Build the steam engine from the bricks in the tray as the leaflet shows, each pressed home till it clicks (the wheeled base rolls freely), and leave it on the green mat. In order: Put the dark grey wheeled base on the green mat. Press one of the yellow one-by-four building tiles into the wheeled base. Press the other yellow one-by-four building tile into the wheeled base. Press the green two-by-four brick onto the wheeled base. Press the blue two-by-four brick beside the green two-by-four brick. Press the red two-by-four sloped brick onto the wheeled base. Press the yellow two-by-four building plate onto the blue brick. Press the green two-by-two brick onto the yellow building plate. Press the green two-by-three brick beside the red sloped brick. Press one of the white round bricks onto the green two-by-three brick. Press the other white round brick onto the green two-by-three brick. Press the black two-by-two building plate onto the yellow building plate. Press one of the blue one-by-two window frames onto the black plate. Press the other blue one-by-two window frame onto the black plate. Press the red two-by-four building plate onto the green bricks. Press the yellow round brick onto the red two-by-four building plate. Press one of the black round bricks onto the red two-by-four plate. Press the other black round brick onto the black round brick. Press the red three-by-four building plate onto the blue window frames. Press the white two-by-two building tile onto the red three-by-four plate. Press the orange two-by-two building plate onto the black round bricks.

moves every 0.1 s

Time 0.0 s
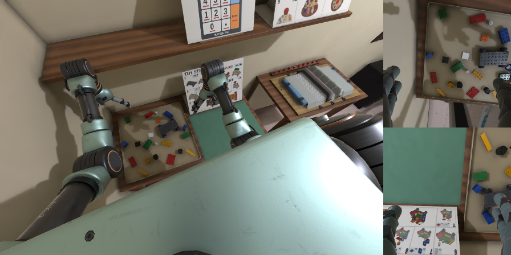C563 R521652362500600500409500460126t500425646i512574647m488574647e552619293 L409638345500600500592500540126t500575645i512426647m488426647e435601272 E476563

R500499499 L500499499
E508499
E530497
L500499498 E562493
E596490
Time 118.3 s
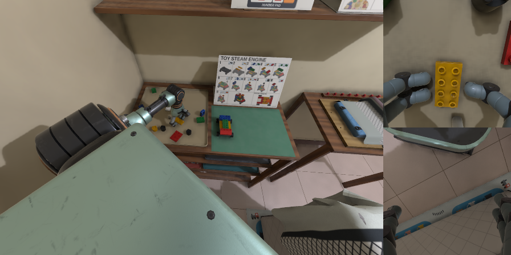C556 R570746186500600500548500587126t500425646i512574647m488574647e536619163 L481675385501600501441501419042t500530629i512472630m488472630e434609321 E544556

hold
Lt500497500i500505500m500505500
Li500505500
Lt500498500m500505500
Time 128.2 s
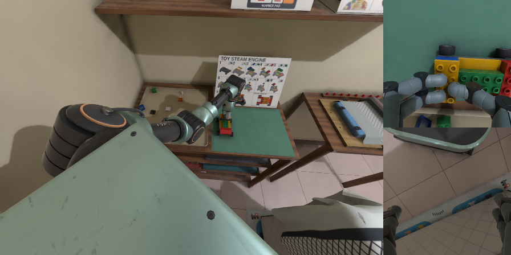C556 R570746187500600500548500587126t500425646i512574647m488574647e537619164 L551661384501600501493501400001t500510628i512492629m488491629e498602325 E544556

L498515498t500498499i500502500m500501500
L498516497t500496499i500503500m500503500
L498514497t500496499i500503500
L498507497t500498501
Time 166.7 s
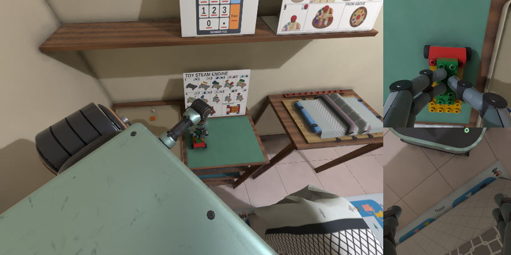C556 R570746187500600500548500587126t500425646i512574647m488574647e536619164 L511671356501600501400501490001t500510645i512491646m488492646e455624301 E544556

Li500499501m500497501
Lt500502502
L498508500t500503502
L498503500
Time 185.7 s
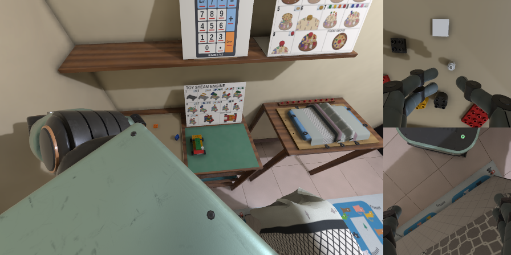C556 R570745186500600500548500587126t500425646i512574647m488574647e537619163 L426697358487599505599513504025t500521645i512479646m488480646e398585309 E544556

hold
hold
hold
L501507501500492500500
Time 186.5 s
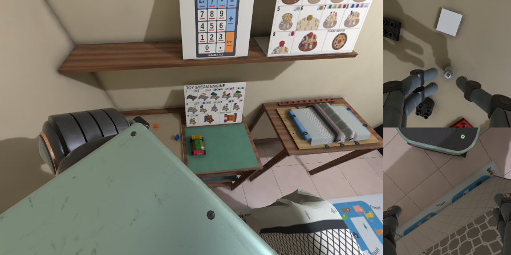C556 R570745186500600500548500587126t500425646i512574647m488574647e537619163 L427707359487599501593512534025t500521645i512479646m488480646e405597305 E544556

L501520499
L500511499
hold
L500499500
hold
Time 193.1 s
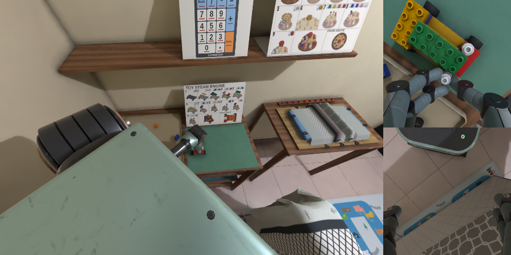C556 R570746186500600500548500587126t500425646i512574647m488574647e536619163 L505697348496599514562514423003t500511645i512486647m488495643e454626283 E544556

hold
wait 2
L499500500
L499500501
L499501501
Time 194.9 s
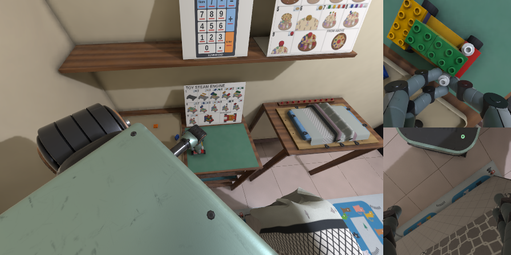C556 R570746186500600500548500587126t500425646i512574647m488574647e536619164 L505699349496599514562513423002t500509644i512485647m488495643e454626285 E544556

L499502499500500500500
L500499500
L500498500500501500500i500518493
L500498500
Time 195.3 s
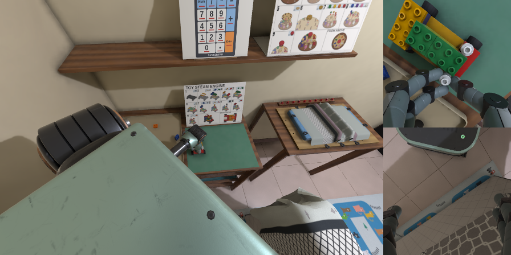C556 R570745186500600500548500587126t500425646i512574647m488574647e536619163 L505698349496599514561514422003t500511645i512486646m488495643e453626284 E544556

hold
Lt500491496i500515494
hold
hold
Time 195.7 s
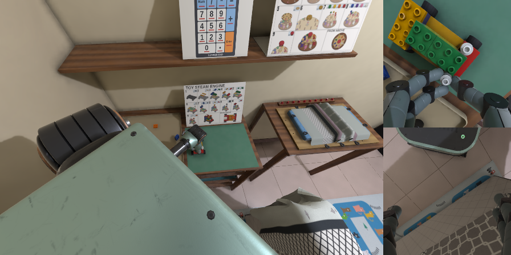C556 R570746186500600500548500587126t500425646i512574647m488574647e536619163 L505698349496599514561514422004t500511645i512487646m488495643e453626284 E544556

L500498502500499500500
L500497503499498500500
L500497503
hold
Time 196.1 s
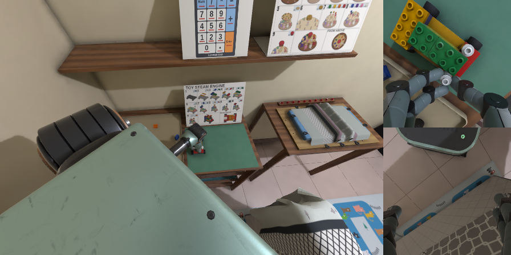C556 R570746186500600500548500587126t500425646i512574647m488574647e536619163 L505697350496599514563513423004t500511645i512487646m488495643e454626285 E544556

hold
hold
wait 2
L500500499
hold
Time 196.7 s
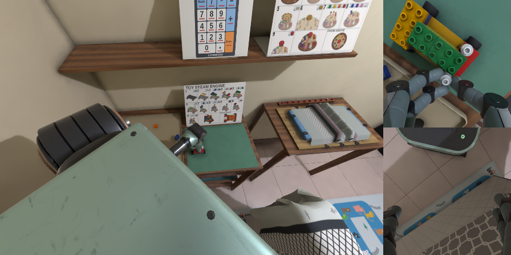C556 R570746186500600500548500587126t500425646i512574647m488574647e536619163 L505697350496599513563513423004t500511645i512487646m488495643e454626285 E544556

hold
L500499499
hold
hold
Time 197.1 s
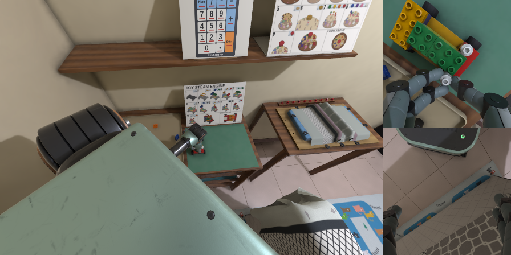C556 R570746186500600500548500587126t500425646i512574647m488574647e536619163 L505697349496599513563513423004t500511645i512487646m488495643e454626285 E544556

hold
L499500501
L499500502
hold
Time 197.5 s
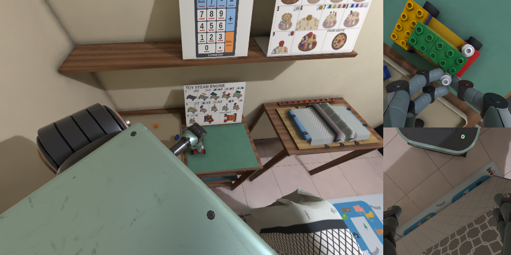C556 R570746186500600500548500587126t500425646i512574647m488574647e536619163 L505697350496599513563513423004t500511645i512487646m488495643e454626285 E544556

hold
hold
hold
L499499501
L499499502
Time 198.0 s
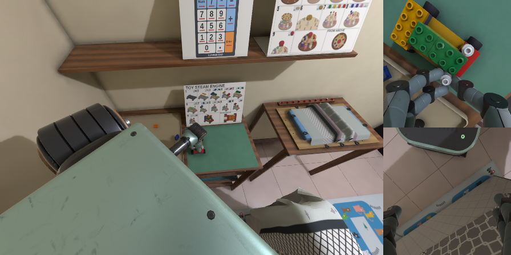C556 R570746186500600500548500587126t500425646i512574647m488574647e536619163 L505697350496599514563513423004t500511645i512487646m488495643e454626285 E544556

hold
hold
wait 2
L500499500
L499499501
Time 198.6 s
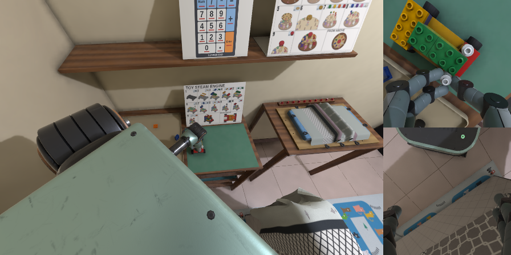C556 R570746186500600500548500587126t500425646i512574647m488574647e536619163 L505697351496599513563513423004t500511645i512487646m488495643e454626286 E544556

hold
L499500501
hold
hold
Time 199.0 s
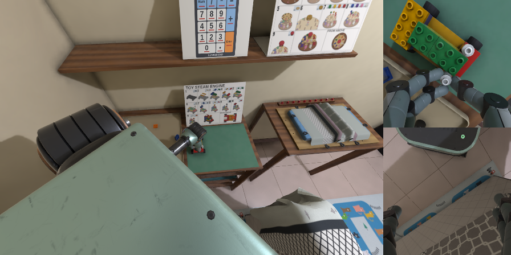C556 R570746186500600500548500587126t500425646i512574647m488574647e536619163 L505697351496599513563513423004t500511645i512487646m488495643e454626286 E544556

hold
L499494499
L499490499
L498489499
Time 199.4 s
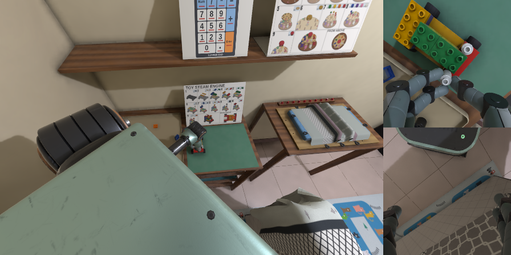C556 R570746186500600500548500587126t500425646i512574647m488574647e536619163 L505695351496599513563513423004t500511645i512487646m488495643e453626286 E544556

L498490500
L499494500
hold
hold
hold
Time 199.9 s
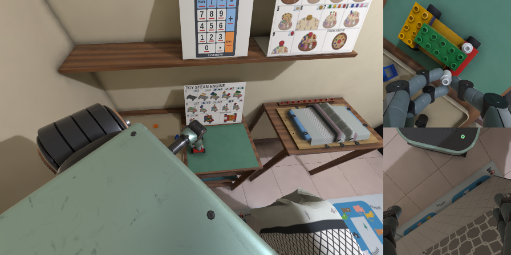C556 R570746186500600500548500587126t500425646i512574647m488574647e536619163 L505693351496599513563513423004t500511645i512487646m488495643e452626286 E544556

L500503500496499499500
L500508501492499499500
L501510502493499499500
L501509501496499499500
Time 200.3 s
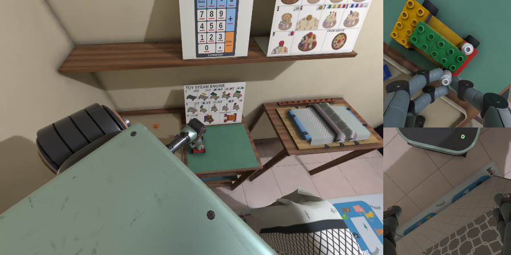C556 R570746186500600500548500587126t500425646i512574647m488574647e536619163 L505696351497600506564507423004t500511645i512487646m488495643e453626290 E544556

L501505500
hold
L500499499
hold
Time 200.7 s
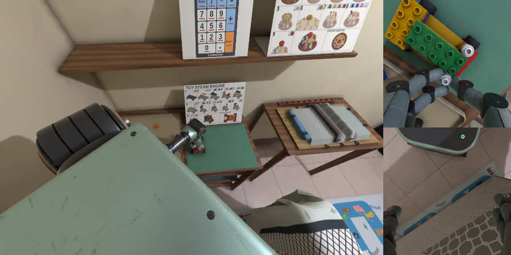C556 R570746186500600500548500587126t500425646i512574647m488574647e536619163 L505697351497600505564505424003t500511645i512487646m488495643e454625291 E544556

hold
hold
hold
hold
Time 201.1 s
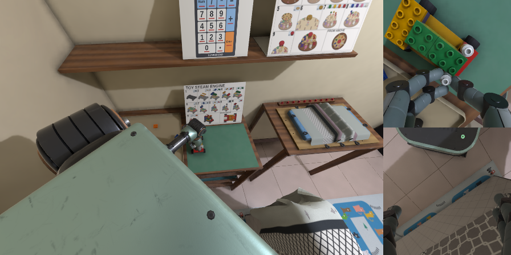C556 R570746186500600500548500587126t500425646i512574647m488574647e536619163 L505697351498600505564505424003t500511645i512487646m488495643e454625291 E544556

hold
hold
L499500500
hold
hold
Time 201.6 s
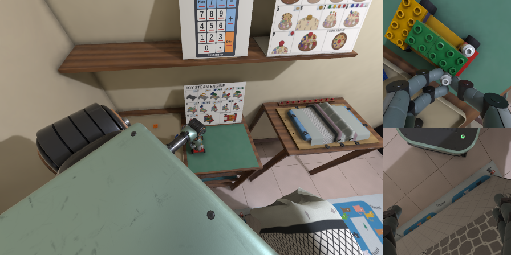C556 R570746186500600500548500587126t500425646i512574647m488574647e536619163 L505697351498600505564505424004t500511645i512487646m488495643e454625291 E544556

hold
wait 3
L500500500
L500501501
L500502500
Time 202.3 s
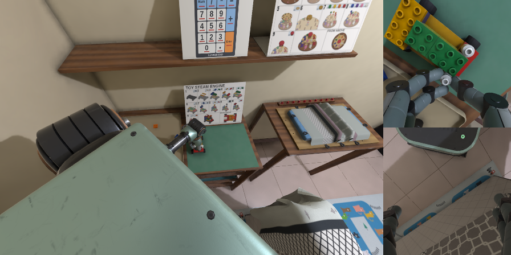C556 R570746186500600500548500587126t500425646i512574647m488574647e536619163 L505698352498600505564505424003t500511645i512487646m488495643e454625291 E544556

L500502500
L500503499
L499503499
L499504499
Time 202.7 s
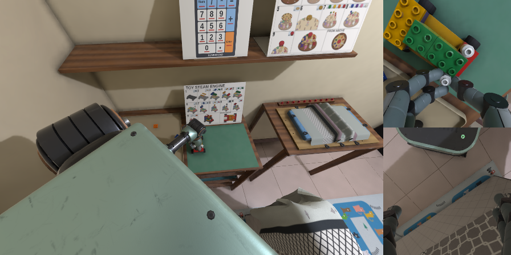C556 R570746186500600500548500587126t500425646i512574647m488574647e536619163 L505698352498600505564505424003t500511645i512487646m488495643e454625291 E544556

L499505500
L499506500
L499506499
hold
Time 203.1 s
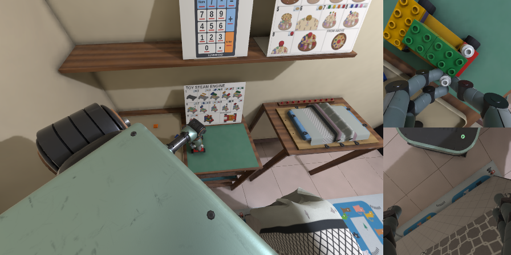C556 R570746186500600500548500587126t500425646i512574647m488574647e536619164 L505699353498600506564506424003t500511645i512486646m488495643e454625292 E544556

hold
hold
L500502499
L500499499500500500500
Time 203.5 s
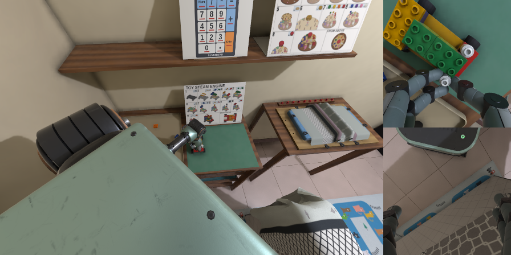C556 R570746186500600500548500587126t500425646i512574647m488574647e536619164 L505699352498600506564506424003t500511645i512486646m488495643e454626292 E544556

L500497500
L500496500
hold
hold
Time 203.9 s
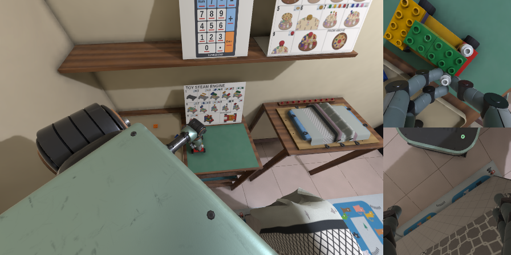C556 R570745186500600500548500587126t500425646i512574647m488574647e536619163 L506698352498600506564506424003t500511645i512486646m488495643e454625291 E544556

hold
hold
L500499500
L500499500500502501500
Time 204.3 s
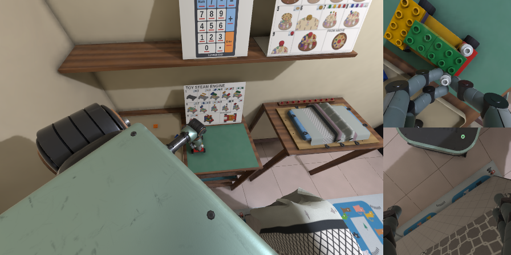C556 R570746186500600500548500587126t500425646i512574647m488574647e536619163 L505697352498600506564506424003t500511645i512486646m488495643e454625291 E544556

L500499501500506501500
L500500501500507501500
hold
hold
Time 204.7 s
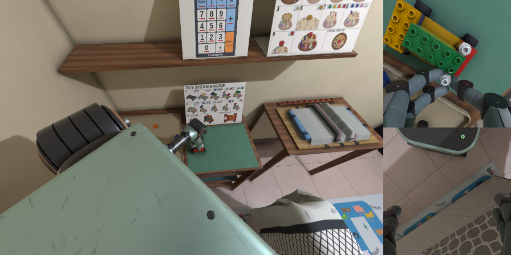C556 R570746186500600500548500587126t500425646i512574647m488574647e536619163 L505698352497600506559507419003t500511645i512486646m488495643e454626291 E544556

L500499500500501500500
hold
hold
hold
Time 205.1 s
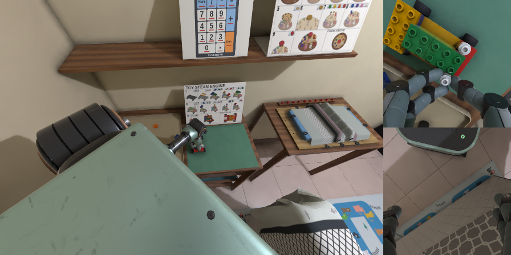C556 R570746186500600500548500587126t500425646i512574647m488574647e536619163 L506698352497600506558506419003t500511645i512486646m488495643e455626291 E544556

L499499500500499500500
hold
L500499500500499500500
hold
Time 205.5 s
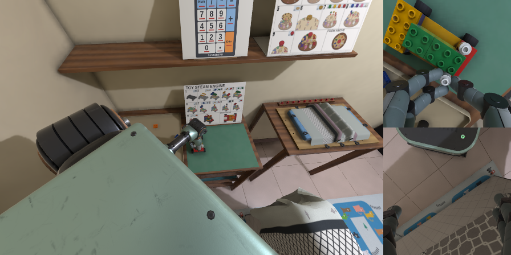C556 R570746186500600500548500587126t500425646i512574647m488574647e536619163 L505697352497600506559506419003t500511645i512486646m488495643e454625291 E544556

hold
L499500500
hold
hold
